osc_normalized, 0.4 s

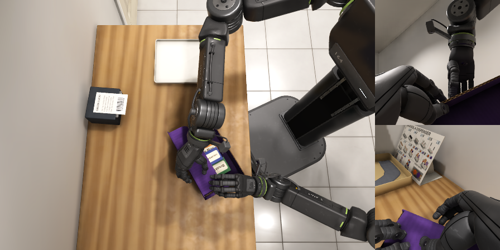R 609 46 225, -10 50 -86, 99 8 -7, 34, tips 19 19 103, 18 66 106, 3 65 106, -10 65 102, -23 67 92. L 569 80 215, 85 -48 -22, -22 5 -97, 0, tips 15 -34 104, 19 -46 105, 3 -49 107, -12 -50 104, -23 -42 92. Base. Camera 666 109 1056, -11 -24 -96, -90 43 0

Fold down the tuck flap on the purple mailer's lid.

[0.003, 0.002, -0.002, 0.000, 0.000, 0.000, -0.25, -0.033, -0.022, -0.004, 0.000, -0.011, -0.001, 0.000, -0.008, -0.007, 0.000, 0.000, 0.000, 0.000, 0.000, 0.000, 0.005, 0.002, -0.003, 0.000, 0.000, 0.000, 0.90, -0.025, 0.190, 0.097, 0.006, -0.044, 0.010, -0.008, -0.085, 0.032, -0.012, -0.066, 0.024, 0.000, -0.013, 0.000, 0.000, 0.000, 0.000]
